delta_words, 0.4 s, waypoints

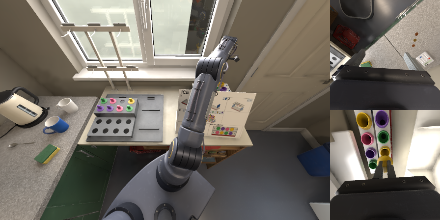R 338 478 642, 0 100 0, -1 0 -100, 11. L -591 367 -137, 0 100 0, -71 0 -70, 110. Base. Head -45 53. Camera 689, 0 80 61, 100 0 0

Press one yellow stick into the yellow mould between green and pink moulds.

R right 8 away 1 tipaway 0 close 11 L right 0 B500500500 E501500
